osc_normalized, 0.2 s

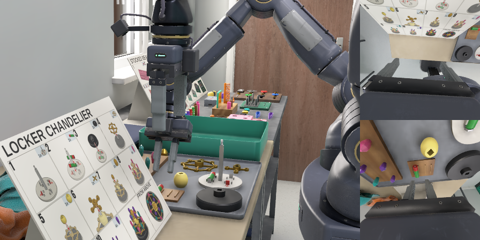R 511 -46 75, -2 49 -87, -100 0 2, 26. L 400 280 281, 0 0 -100, 0 -100 0, 110. Base. Camera 166 1071 461, 26 -94 -22, -96 -27 2

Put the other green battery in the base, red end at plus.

[0.039, 0.043, -0.096, 0.008, -0.016, -0.001, 0.53, 0.000, 0.000, 0.000, 0.000, 0.000, 0.000, -1.00, 0.000, 0.000, 0.000]
